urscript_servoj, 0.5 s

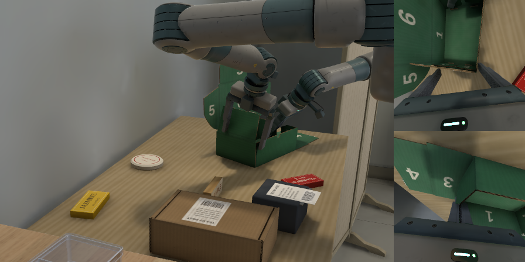R joints 50 48 -84 120 -162 74 -102, 588 -223 30, 59 1 -80, -5 100 -3, 3. L joints 84 23 -112 120 -128 66 27, 526 16 92, 29 -18 -94, -95 -19 -26, 118. Torso joints 766. Base. Camera -303 1220 573, 61 -73 -31, -76 -65 3
servoj([0.8715, 0.8334, -1.4747, 2.0939, -2.8249, 1.2833, -1.7869]) # right
rq_move(249) # right
servoj([1.4716, 0.4091, -1.9513, 2.0924, -2.2351, 1.1476, 0.4723]) # left
rq_move(21) # left
set_torso([0.766])
set_base([0.000, 0.000, 0.0000])

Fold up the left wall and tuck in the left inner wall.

servoj([0.8799, 0.8195, -1.4859, 2.0790, -2.8062, 1.3000, -1.8098]) # right
rq_move(255) # right
servoj([1.5336, 0.3257, -2.0314, 2.1114, -2.3225, 1.1273, 0.3023]) # left
rq_move(17) # left
set_base([0.000, 0.000, -0.0003])
